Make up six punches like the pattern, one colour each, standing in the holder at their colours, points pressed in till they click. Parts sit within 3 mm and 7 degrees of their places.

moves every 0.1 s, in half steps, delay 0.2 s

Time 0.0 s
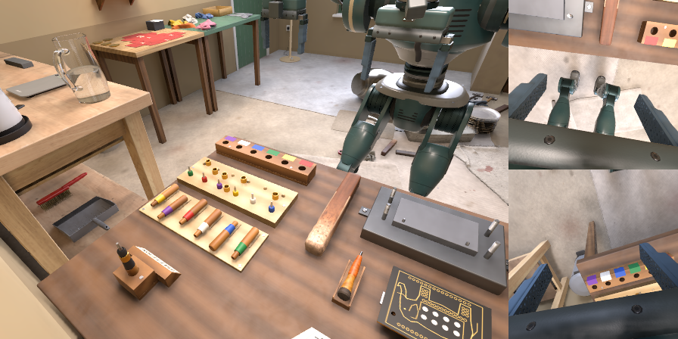C538 R519555456501600500577500436110e525488530 L567554381500600500424500565110e640511365

hold
B504499503
B513495512
B527490524
B540486535
B550484543
B557482549
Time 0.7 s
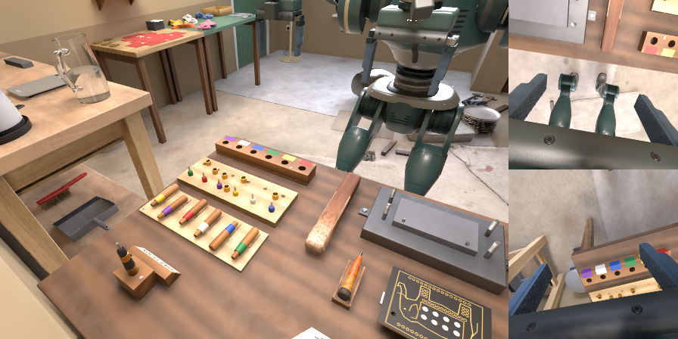C538 R513554446500600500580500440110e518488523 L565554374500600500421500561110e639510363

B560481552
B559481551
B555483548
B547485542
B536488532
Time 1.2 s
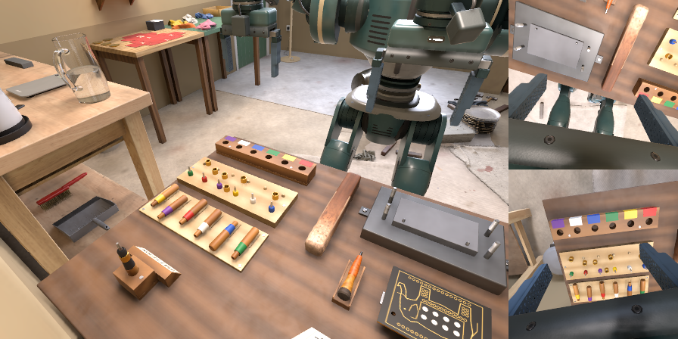C538 R495555406501600500590500455110e487488484 L559554344500600500411500546110e634511347

B524492521
B510497509
hold
hold
hold
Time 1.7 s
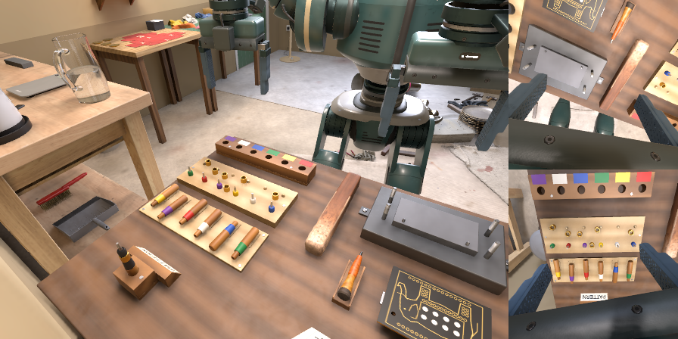C538 R489555386501600501593500463110e472487458 L559554330500600500408500538110e633511338

hold
hold
hold
hold
R500510500e500508500 L500510500e500510500
R500526500e500526500 L500526500e500526500
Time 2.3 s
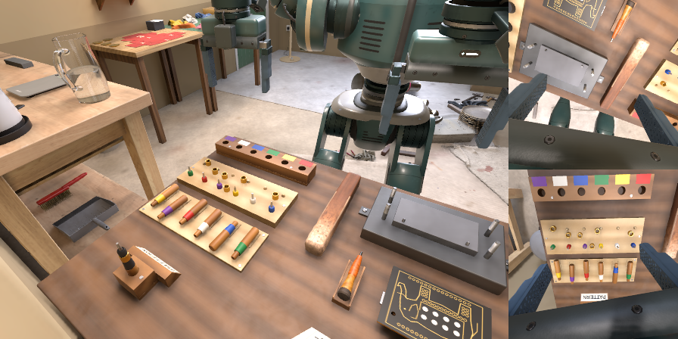C538 R490555387500600500593500463110e472488459 L559554331500600500408500538110e633511338

R500542500e500540500 L500542500e500540500
R500548500e498546499 L500548500e500546500
R500550500e498544499 L500550500e501546498
R500544500e500540500 L500544500e500542500
R500530500e502538501 L500532500e499536502
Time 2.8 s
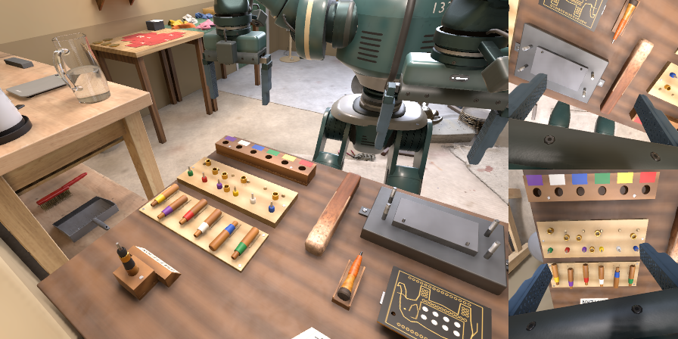C538 R490563387500600500593500463110e472495459 L559562331500600500408500538110e633518338

R500512500
hold
hold
hold
hold
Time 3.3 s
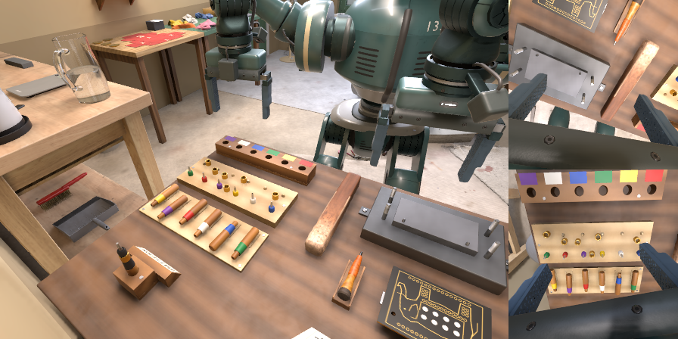C538 R490569387500600500593500463110e472502459 L559568331500600500408500538110e633525338

hold
R497500501500502500500
R491498501498508499500
R484496503498514499500
R477494507498522499500
R469494511496530499500
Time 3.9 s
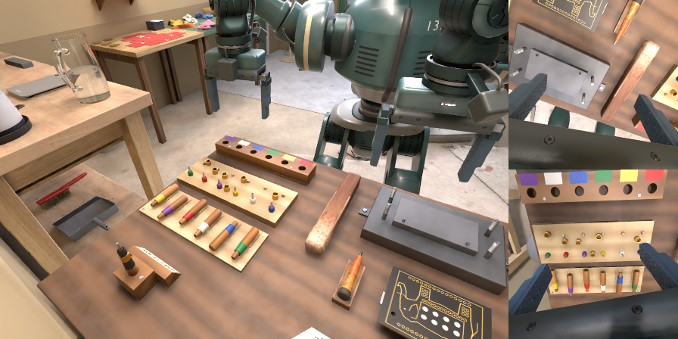C538 R489569387501600500592499461110e472502459 L559568331500600500408500538110e633525338

R462494513494536498500
R457494516492542498500e499514537
R454494519493548496500e500516540
R451494522494554494500e498522541
R448500526494558492500e493530542
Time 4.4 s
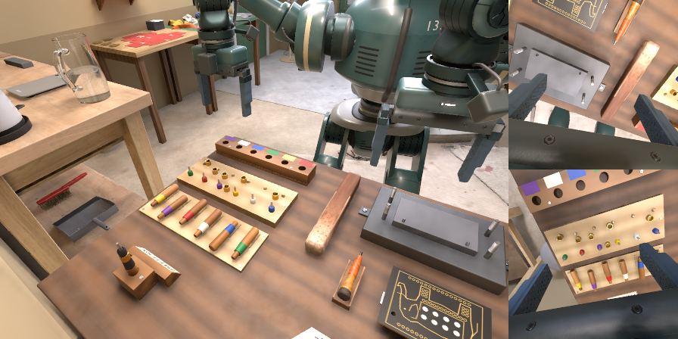C538 R480567390501600495577496436110e471505467 L559568331500600500408500538110e633525338

R449504528493562487500e493536544
R451510529494566486500e493542544
R452516527495566484500e490548537
R457524524498568480500e490554532
R462530520499570477500e489560528
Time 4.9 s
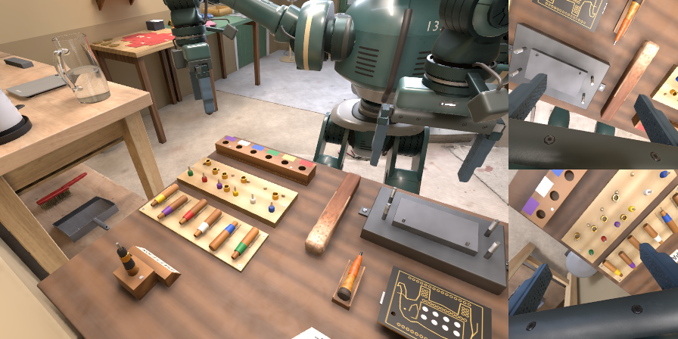C538 R467568396506599487532486406110e469514478 L559568331500600500408500538110e633525338

R471536514500570473500e488564519
R479540508503568471500e488562511
R486546498507564471500e487566502
R493548487509562471500e483568486
R500548479513560471500e481566479
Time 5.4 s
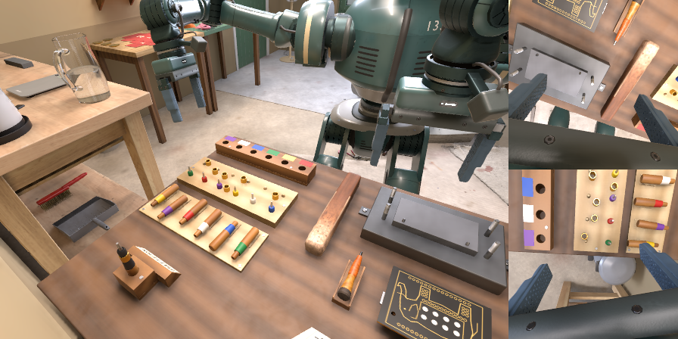C538 R458576401518596479466486407110e466530485 L559568331500600500408500538110e633525338

R510544469515556471500
R516542461519552474500e484554459
R521538454522550477500e487546450 Le500500500
R524530449523546480500e484532443
R526522445526544485500e487526435
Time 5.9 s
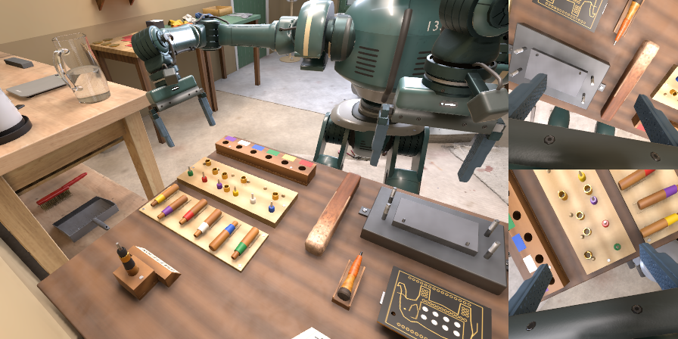C538 R459588394531592478423511437110e462547478 L559568331500600500408500538110e633525338

R528518444526542489500e489518434
R528512444527540494500e492506432
R524504445525538500500e494496431
R521498446524538503500e497486436
R516494448523538507500e500480435
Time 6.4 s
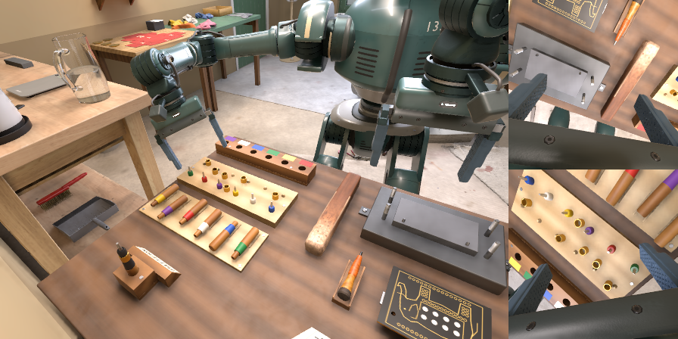C538 R466594380535593486408532477110e459553461 L559568331500600500408500538110e633525338

R511488453522538511500e502472442
R507486456519538514500e503468444
R502482461514536515500e507466452 Le500500500
R499478464512534516500e508468454
R495476469509532518500e509464459
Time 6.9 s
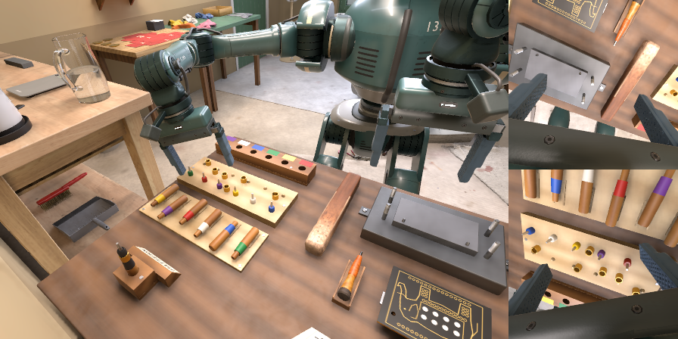C538 R470592367525597495404525516110e459547444 L559568331500600500408500538110e633525338

R494478473507530517500e510462469
R493478477505526516500e510466476
R493478481504524514500e510472476
R492480485503520511500e508476482
R493484489503516509500e507480490
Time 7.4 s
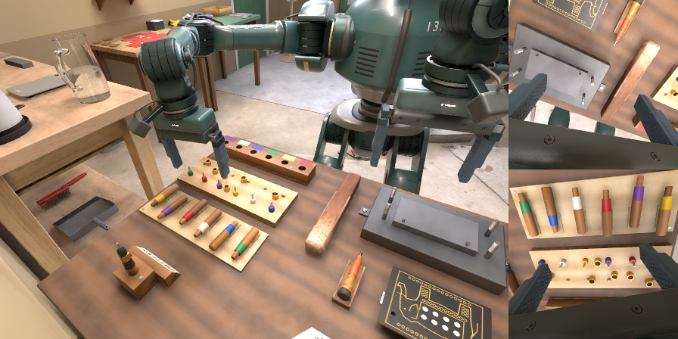C538 R469586359509600499411508544110e462538435 L559569331500600500408500538110e633525338

R494488492501512509500
R497492495
R498496499499502502500
R500500500
hold
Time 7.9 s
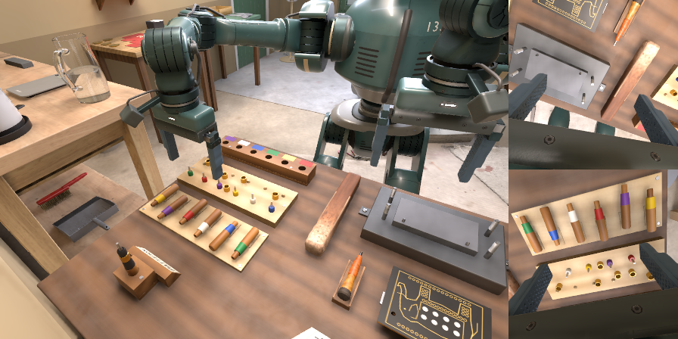C538 R467582356500600500417500556110e464533431 L559568331500600500408500538110e633525338

hold
R496512499503500497460
R490526497508500494460
R481550494516500490460
R476570490521500486460
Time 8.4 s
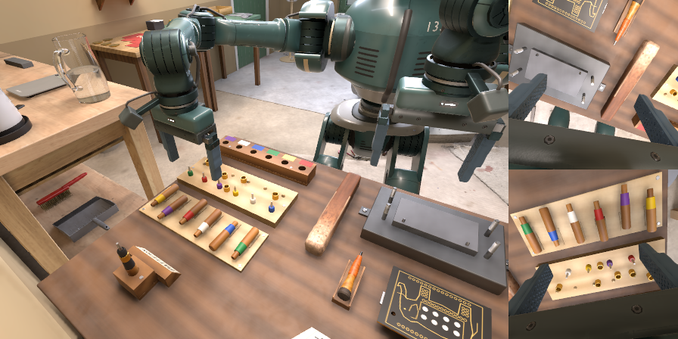C538 R467584356501600501417500556104e464534431 L559568331500600500408500538110e633525338

R472580489524500483460
R472576489524498484460
R479558493518498489460
R487538496511500493468
R492516500
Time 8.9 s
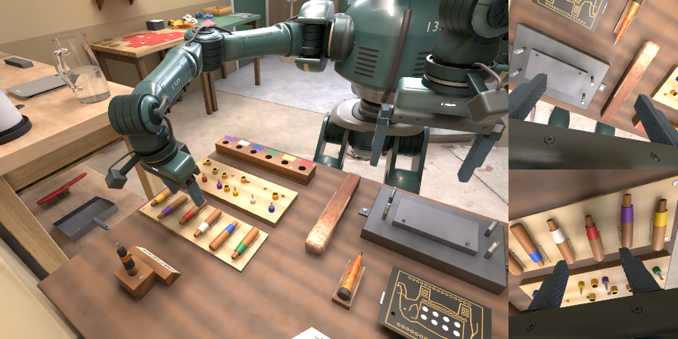C538 R460602353514597521417500555059e469541417 L559568331500600500408500538110e633525338

hold
hold
hold
R501510498
R499520497
R499532497
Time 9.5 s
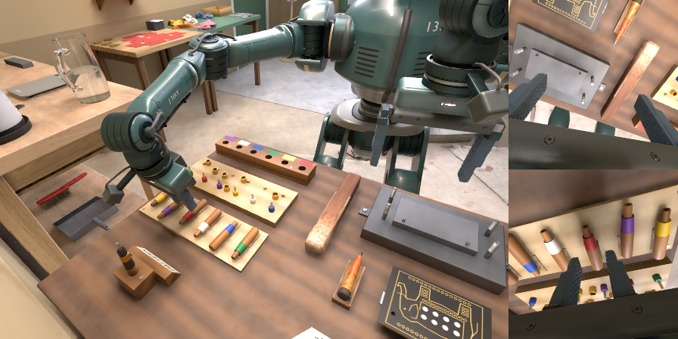C538 R459605353516596524417500556032e472545412 L559568331500600500408500538110e633525338

R499536497
R501532498
R500524500
R500512500
R500504500
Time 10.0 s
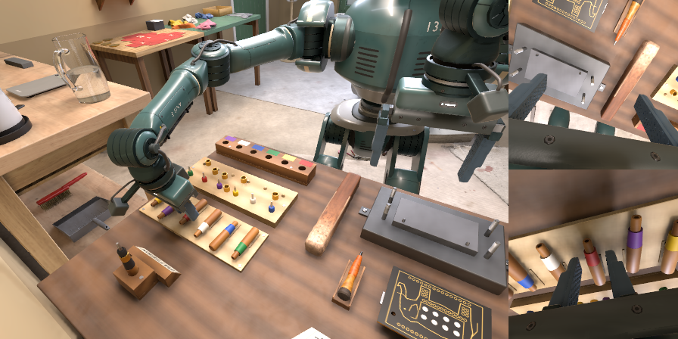C538 R459612353516596524417500556032e473548410 L559568331500600500408500538110e633525338

hold
R500500500500500500469
hold
hold
hold
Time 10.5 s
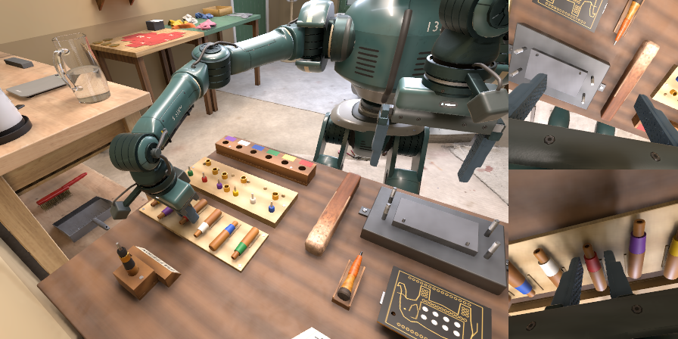C538 R459614353516596524417500556024e473549410 L559568331500600500408500538110e633525338

hold
hold
R500486500
R502470501498498499500
R508450509486490498500
R515440517472480495500
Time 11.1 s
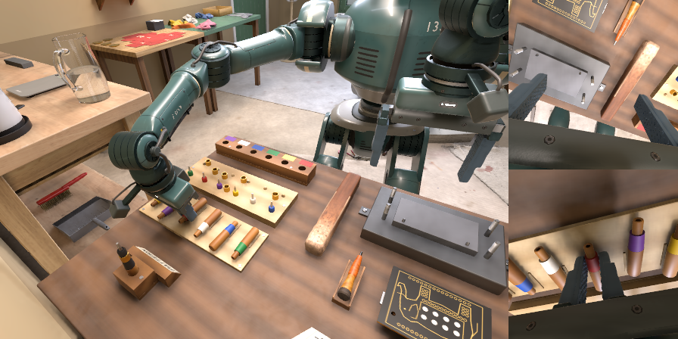C538 R459612353516596524417500556017e473549410 L559568331500600500408500538110e633525338

R523442526458470493500
R530448530451464491500e453482624
R532454533449462488500
R533458534449462488500
R535466534449462490500
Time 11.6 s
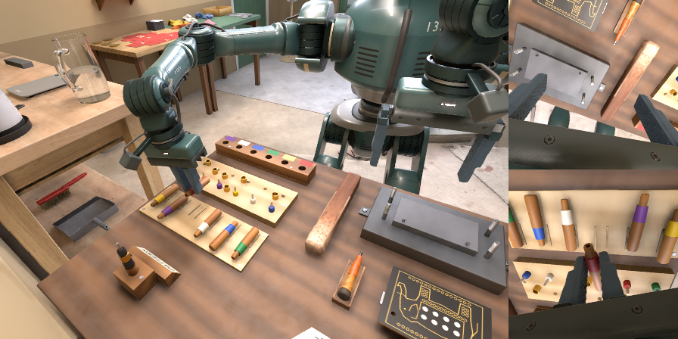C538 R464598358519598496407519531017e462542432 L559568331500600500408500538110e633525338

R537470537449462490500
R538476539449462490500
R539480542449462488500
R541486544449462488500
R541490544449462490500
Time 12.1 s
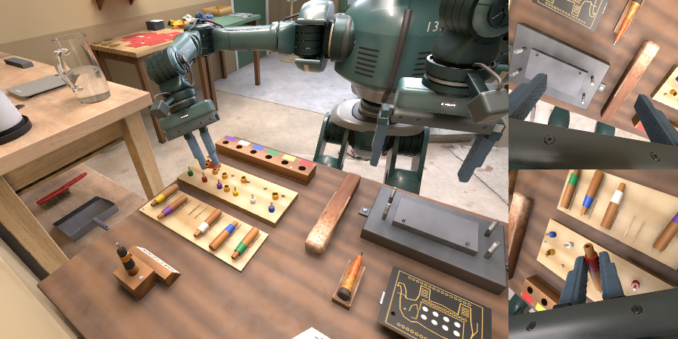C538 R474590368535585461406532485017e459545462 L559568331500600500408500538110e633525338

R542496547449462490500
R545500552449460490500
R544502554448460492500
R544502554448462492500
R541502551451464491500
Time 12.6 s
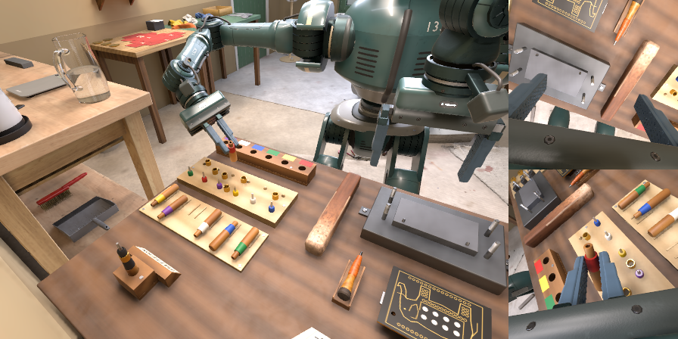C538 R485588381560557444422523441017e464546484 L559568331500600500408500538110e633525338

R536500545456468493500
R525500533468476494500
R516500522480486496500
R508500509490492499500
hold
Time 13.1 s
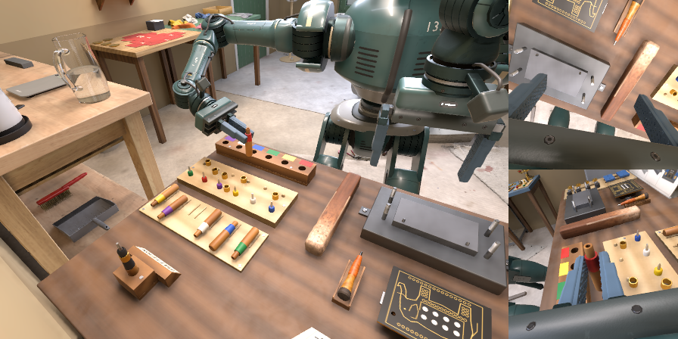C538 R494588393578531445442501418017e468546492 L559568331500600500408500538110e633525338

R500500500
hold
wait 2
R511502497
R528502492502500501500
R552502487
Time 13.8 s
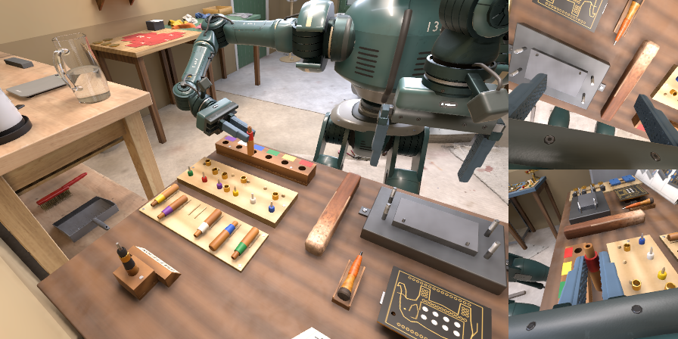C538 R495588393579529446444499417017e468546492 L559568331500600500408500538110e633525338

R573502481
R587504477
R592504474
R591506476501500498500
R580508479
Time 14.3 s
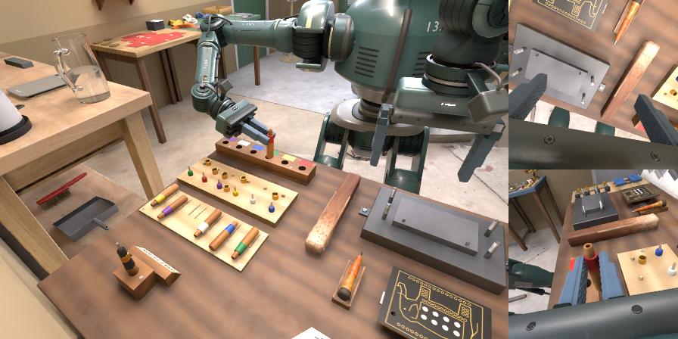C538 R510589390579530447444499417017e467546489 L559568331500600500408500538110e633525338

R552514487
R525518495
R507514498
R502506501
hold
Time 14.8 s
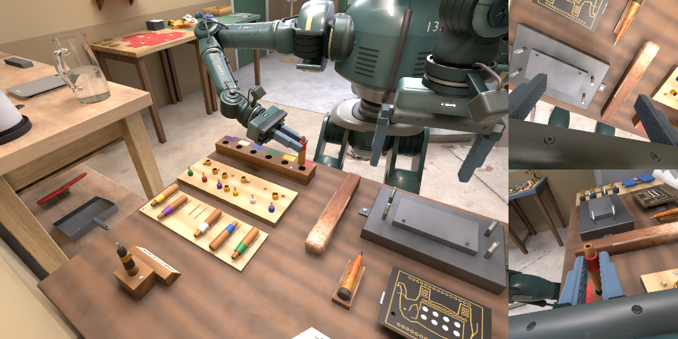C538 R527592385579530447444500417017e463548482 L559568331500600500408500538110e633525338

hold
hold
R500504500
R500508500
R500510500
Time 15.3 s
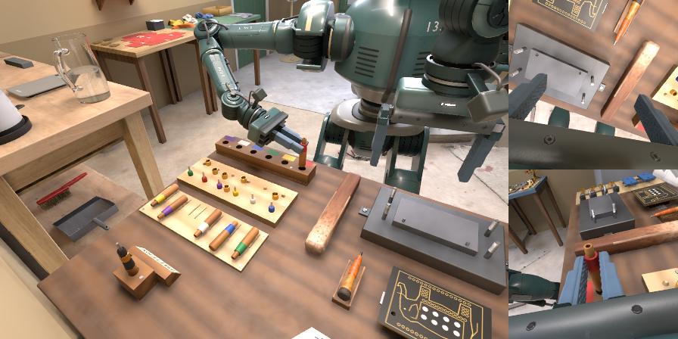C538 R527593386579530447444500417017e463548482 L559568331500600500408500538110e633525338

R500510500
R500510500
R498512499
R498512499
R500510500
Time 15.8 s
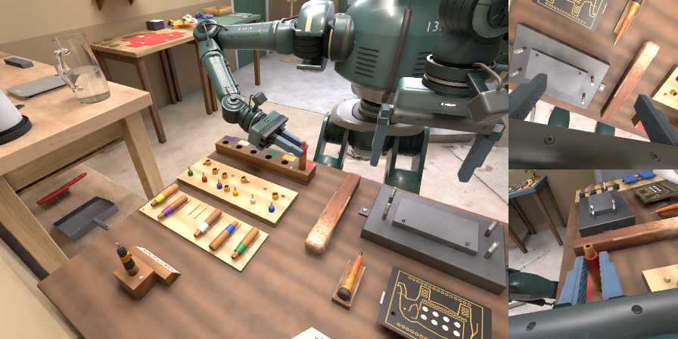C538 R527595386579529447444500417017e463548481 L559568331500600500408500538110e633525338

R500510500
R500510500
R500510500
R500510500
R500512500
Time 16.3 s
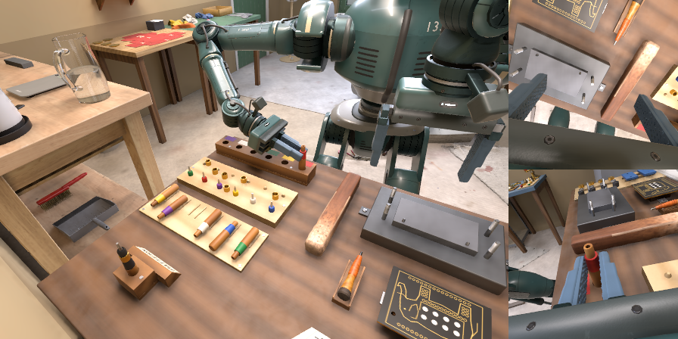C538 R527598386579529447444500417017e463549479 L559568331500600500408500538110e633525338

R500512500
R500510500
R500510500
hold
hold
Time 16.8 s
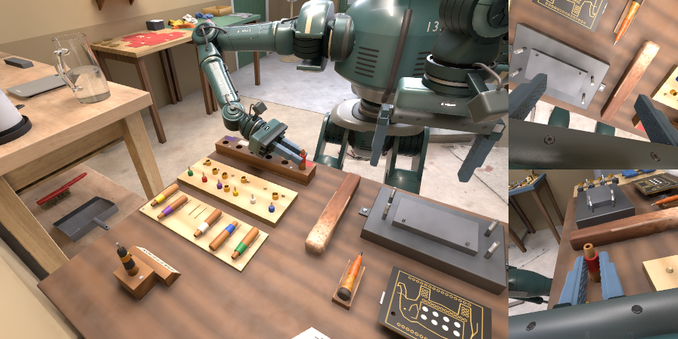C538 R527601386579530447444500417017e462550478 L559568331500600500408500538110e633525338

hold
R500500500500500500515
hold
hold
hold
R495494503
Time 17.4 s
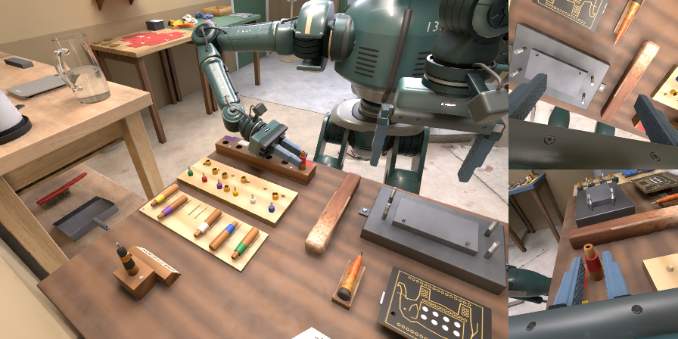C538 R527601386579530447444500417028e462550478 L559568331500600500408500538110e633525338

R484488510
R460480513504504501500
R432472508516512503500
R406470491530522505500
R389474473542530507500
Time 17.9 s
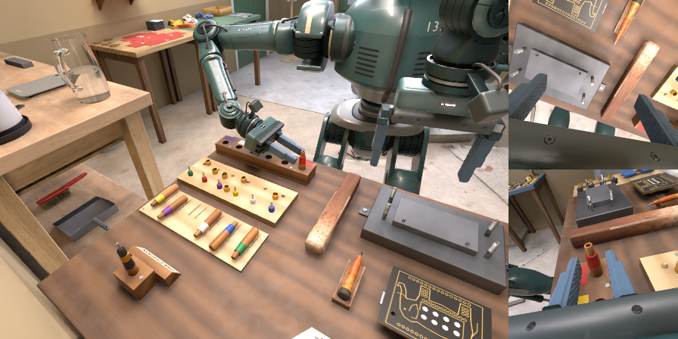C538 R523599387579530446443501418032e463548482 L559568331500600500408500538110e633525338

R382480463549536509500
R380484460554538509500
R386490462554540509500
R395498467553540510500
R404506472553540510500
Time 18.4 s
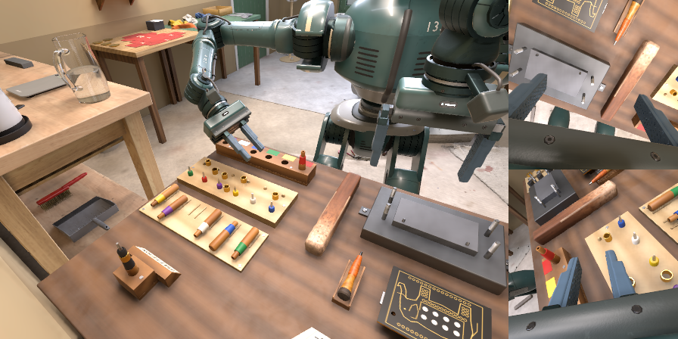C538 R494593380560557444423523440032e465546485 L559568331500600500408500538110e633525338

R411514476553540510500
R418520481553540510500
R423526484554538509500e484500417
R428528484554538509500
R429528486555538511500
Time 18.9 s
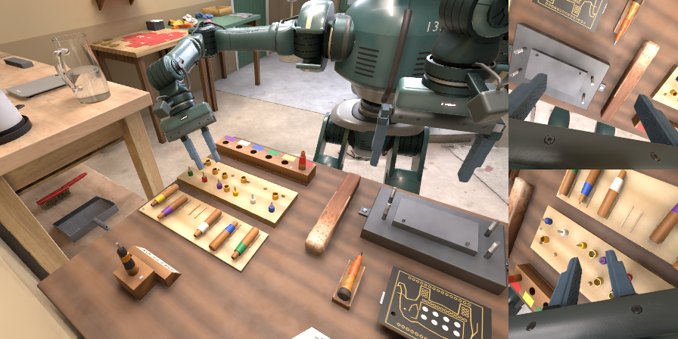C538 R469595373536585462407533486032e460548469 L559568331500600500408500538110e633525338

R431528487555538511500
R431526487553538510500
R435526488551536512500
R440524490549534511500
R454518492539528508500
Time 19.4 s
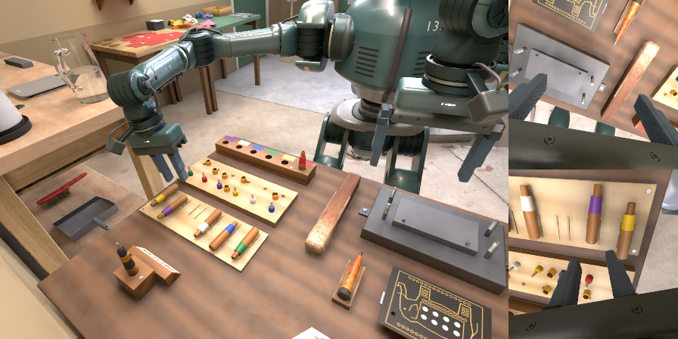C538 R449601369520598498407520533032e460547442 L559568331500600500408500538110e633525338

R470512495525518506500
R484506497513508504500
R494502498506502502500
R498502499
hold
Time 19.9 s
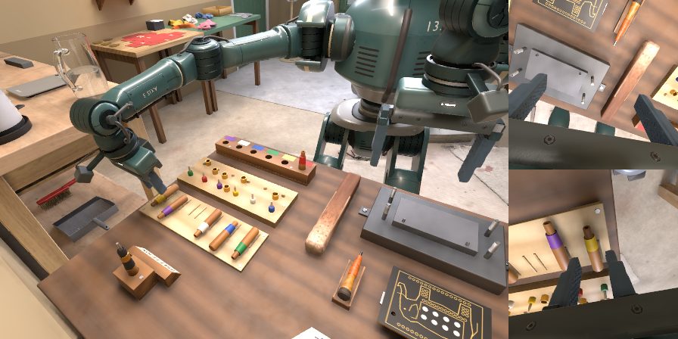C538 R439605367516596524416500555032e467548419 L559568331500600500408500538110e633525338

hold
hold
R502508501
R503518499500502500500
R503530499
R503536499
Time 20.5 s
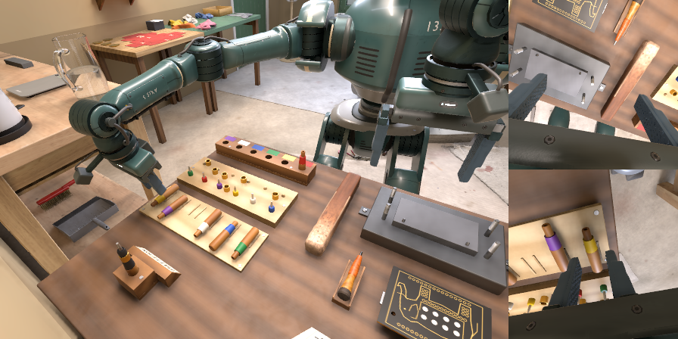C538 R438606367515596524416500555032e468548419 L559568331500600500408500538110e633525338

R500532500
R500522500
R500512500
hold
hold
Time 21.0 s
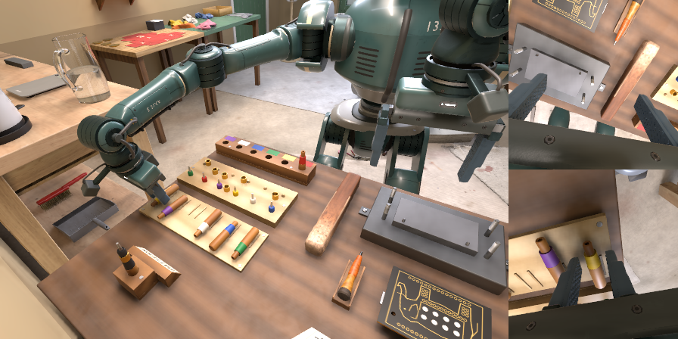C538 R439613367516596524417500555032e468552418 L559568331500600500408500538110e633525338

R500500500500500500469
hold
hold
hold
hold
hold
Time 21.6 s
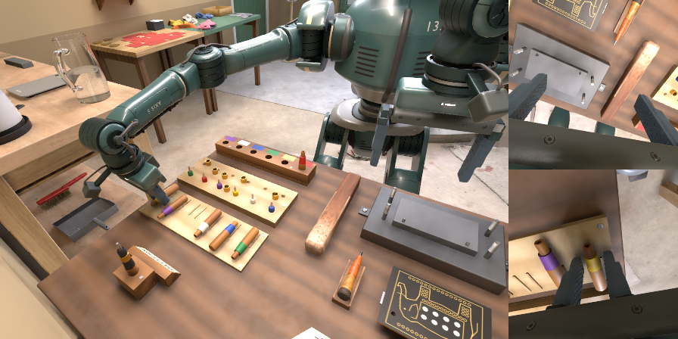C538 R439614367516596524417500555022e468552418 L559568331500600500408500538110e633525338

hold
hold
R500484500
R502468501498500499500
R516452503488492498500
R533442508477482495500
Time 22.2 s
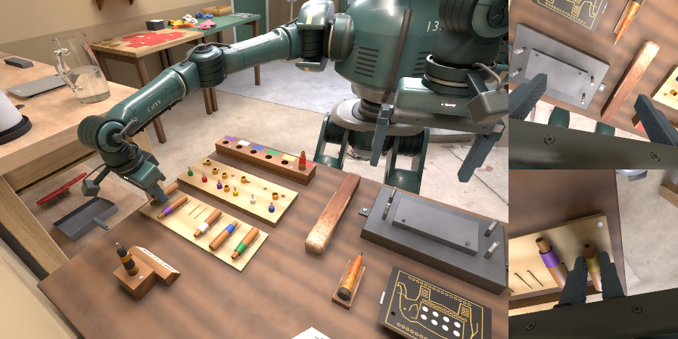C538 R439612367516596524417500556017e468551418 L559568331500600500408500538110e633525338

R550438514463474492500
R563442513453466489500
R572448516447462488500
R576452518445460487500
R580460519445460489500
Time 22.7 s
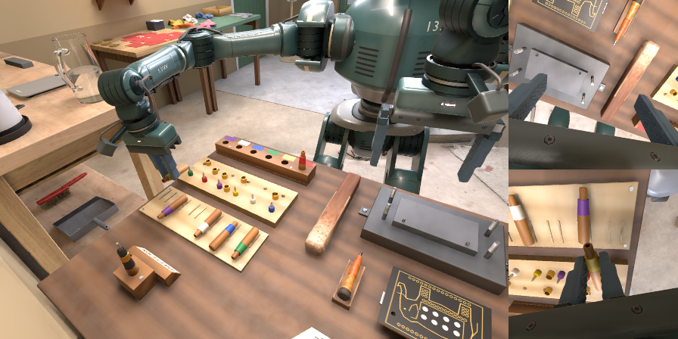C538 R450597370519598499407518533017e460547440 L559568331500600500408500538110e633525338

R582466519447460490500
R586476521447460488500
R588484521445460487500
R590492522445460487500
R591496524445460489500
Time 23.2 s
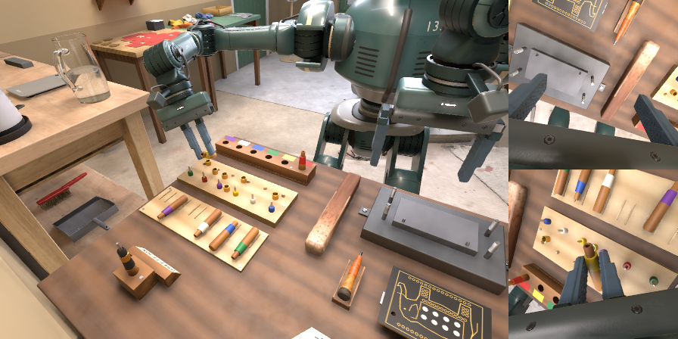C538 R472588375536586462407533486017e460547468 L559568331500600500408500538110e633525338

R592500527445462489500
R594502528445462489500
R592502529447460490500e518502537 Le500500500
R591502531447460490500
R587504531449464490500
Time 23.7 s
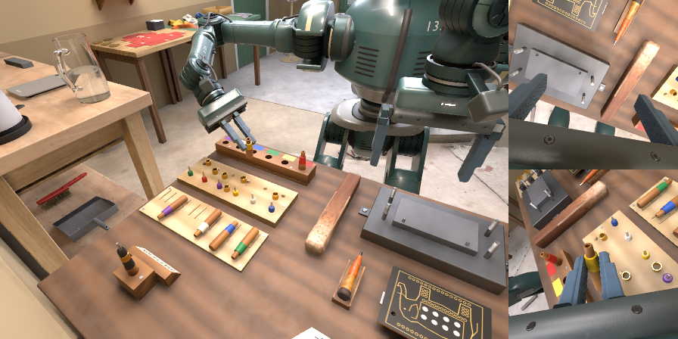C538 R497588383560556444423523440017e466544487 L559568331500600500408500538110e633525338

R582512534454468492500
R560520529468476494500
R531526522486488498500
R510522514
R503510505
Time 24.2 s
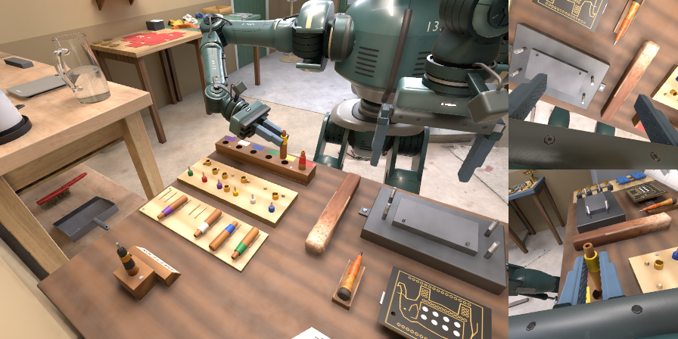C538 R516591391579530446443501418017e467546490 L559568331500600500408500538110e633525338

hold
hold
R500500500
R500504500
R499508502
R499510502
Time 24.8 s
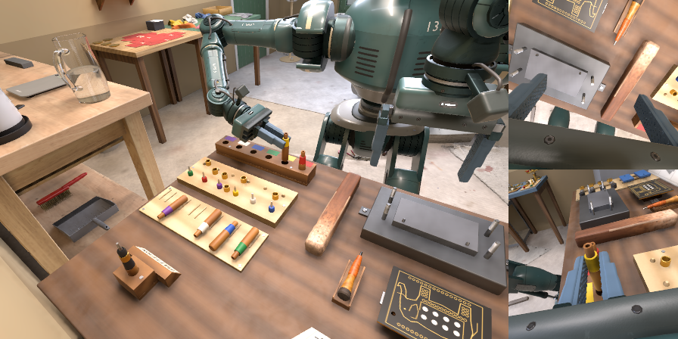C538 R517593392579530447444501417017e467546490 L559568331500600500408500538110e633525338

R500510500
R500512500
R498512499
R500510500
R500510500
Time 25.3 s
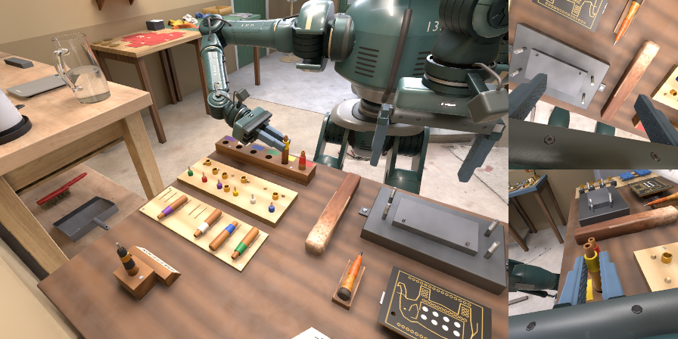C538 R517595392579530447444501417017e466546489 L559568331500600500408500538110e633525338

R500510500
R500510500
R500510500
R500512500
R500512500
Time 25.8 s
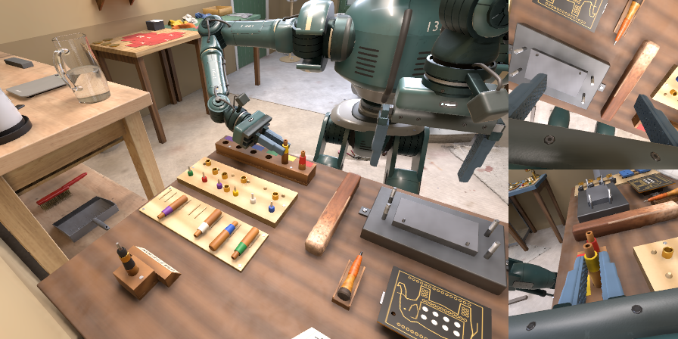C538 R517598392579530447444501417017e466547488 L559568331500600500408500538110e633525338

R500512500
R500510500
R500510500
R500508500
hold
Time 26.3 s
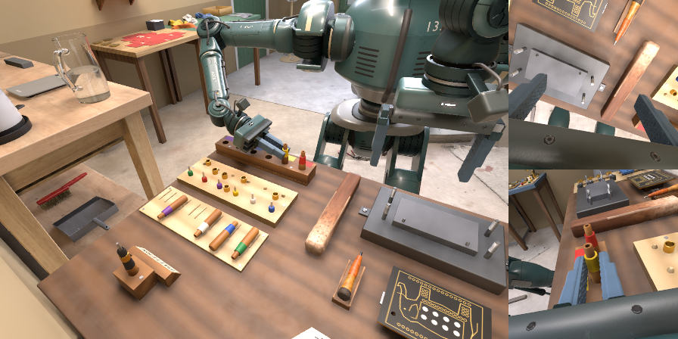C538 R517601392579530447444501417017e465547486 L559568331500600500408500538110e633525338

hold
R500500500499500502515
hold
hold
hold
